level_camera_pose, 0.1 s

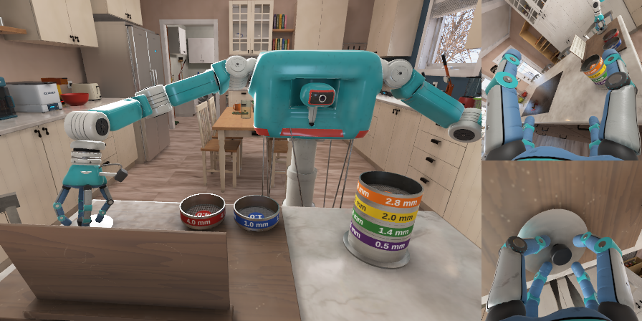R -359 329 488, -5 94 -34, -78 -25 -57, 46, tips 0 -30 123, 29 0 123, 0 30 123, -29 0 123. L 635 36 546, -91 9 -40, -40 3 91, 126, tips 0 73 123, 73 0 123, 0 -73 123, -73 0 123. Base. Camera 375, 0 35 94, 100 0 0
R410582372495594466422475443046t500500500i500500500m500500500r500500500 L659509386409509460460503591126t500500500i500500500m500500500r500500500 B500500500

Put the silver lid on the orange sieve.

R410583372495594466422475443045
